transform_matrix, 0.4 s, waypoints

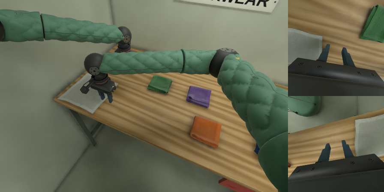R 605 189 954, 0 -1 -100, 43 90 -1, 37. L 851 108 953, 0 0 -100, -43 -90 0, 39. Base. Head 0 48. Camera 144 3 1498, 66 0 -75, 0 -100 0
right matrix: -0.903 0.429 0.000 0.605 0.429 0.903 -0.007 0.189 -0.003 -0.007 -1.000 0.954; gripper: 0.037
left matrix: 0.905 -0.426 0.002 0.851 -0.426 -0.905 -0.002 0.108 0.003 0.001 -1.000 0.953; gripper: 0.039
base: 0.000 0.000 0.000
head: -0.002 0.839

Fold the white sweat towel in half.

right matrix: -0.907 0.420 0.029 0.634 0.421 0.905 0.064 0.297 0.000 0.070 -0.998 0.853
left matrix: 0.907 -0.421 0.026 0.857 -0.422 -0.905 0.061 0.193 -0.002 -0.066 -0.998 0.852
base: 0.000 0.000 -0.001
